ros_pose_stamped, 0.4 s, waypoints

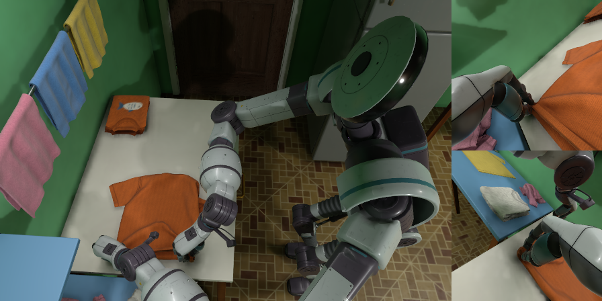R 587 214 817, 0 -1 -100, 92 40 -1, 0, tips 22 54 153, 30 73 154, 5 66 155. L 859 230 819, 20 -9 -97, -91 35 -22, 0, tips 20 -44 152, 33 -58 154, 7 -54 151. Base. Camera 469 601 1963, 1 -59 -81, -100 -4 1
right_pose: {position: {x: 0.5874, y: 0.2144, z: 0.8173}, orientation: {x: 0.547, y: 0.837, z: -0.006, w: 0.003}}
right_gripper: {position: 0.0000}
right_thumb: {thumb_x: 0.0220, thumb_y: 0.0539, thumb_z: 0.1527}
right_index: {index_x: 0.0305, index_y: 0.0735, index_z: 0.1540}
right_middle: {middle_x: 0.0052, middle_y: 0.0658, middle_z: 0.1547}
left_pose: {position: {x: 0.8594, y: 0.2299, z: 0.8186}, orientation: {x: -0.563, y: 0.819, z: -0.095, w: 0.060}}
left_gripper: {position: 0.0000}
left_thumb: {thumb_x: 0.0198, thumb_y: -0.0445, thumb_z: 0.1519}
left_index: {index_x: 0.0327, index_y: -0.0585, index_z: 0.1537}
left_middle: {middle_x: 0.0065, middle_y: -0.0542, middle_z: 0.1509}
base: {forward: 0.0000, left: 0.0000, turn_left: 0.000}

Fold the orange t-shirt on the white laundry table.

right_pose: {position: {x: 0.5875, y: 0.2192, z: 0.8161}, orientation: {x: 0.547, y: 0.837, z: -0.002, w: 0.002}}
right_thumb: {thumb_x: 0.0247, thumb_y: 0.0783, thumb_z: 0.1419}
right_index: {index_x: 0.0292, index_y: 0.0585, index_z: 0.1482}
right_middle: {middle_x: 0.0065, middle_y: 0.0563, middle_z: 0.1504}
left_pose: {position: {x: 0.8585, y: 0.2338, z: 0.8164}, orientation: {x: -0.563, y: 0.819, z: -0.093, w: 0.060}}
left_thumb: {thumb_x: 0.0246, thumb_y: -0.0672, thumb_z: 0.1429}
left_index: {index_x: 0.0283, index_y: -0.0430, index_z: 0.1464}
left_middle: {middle_x: 0.0068, middle_y: -0.0521, middle_z: 0.1498}
base: {forward: 0.0001, left: 0.0001, turn_left: 0.000}
